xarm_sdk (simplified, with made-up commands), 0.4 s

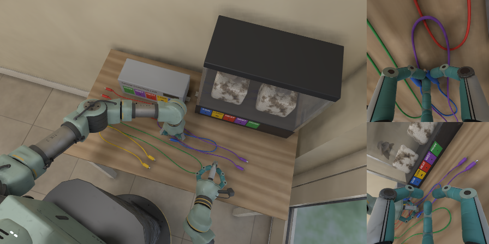R 502 -204 127, 91 19 -36, -33 -17 -93, 21, tips 0 -18 133, 16 9 132, -16 9 132. L 564 24 10, 1 0 -100, 95 32 1, 10, tips 0 14 131, 10 -8 130, -8 -8 130. Base. Camera 245 -186 1101, 33 17 -93, 54 -84 4
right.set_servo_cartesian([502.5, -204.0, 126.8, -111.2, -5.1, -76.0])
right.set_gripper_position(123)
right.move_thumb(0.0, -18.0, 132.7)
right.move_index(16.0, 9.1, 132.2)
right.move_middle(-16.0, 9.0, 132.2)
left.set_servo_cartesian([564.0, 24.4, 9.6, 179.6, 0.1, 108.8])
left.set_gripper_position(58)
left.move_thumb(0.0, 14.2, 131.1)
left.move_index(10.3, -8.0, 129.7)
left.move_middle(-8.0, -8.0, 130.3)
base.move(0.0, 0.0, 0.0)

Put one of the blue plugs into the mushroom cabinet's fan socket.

right.set_servo_cartesian([493.5, -159.3, 124.4, -104.9, -11.1, -67.2])
right.set_gripper_position(127)
right.move_index(16.2, 9.2, 132.3)
right.move_middle(-16.2, 9.2, 132.4)
left.set_servo_cartesian([568.3, -9.1, 59.2, 175.3, 4.8, 83.0])
left.set_gripper_position(0)
left.move_thumb(0.0, 9.3, 129.0)
left.move_index(7.9, -4.7, 127.5)
left.move_middle(-6.3, -3.8, 127.3)
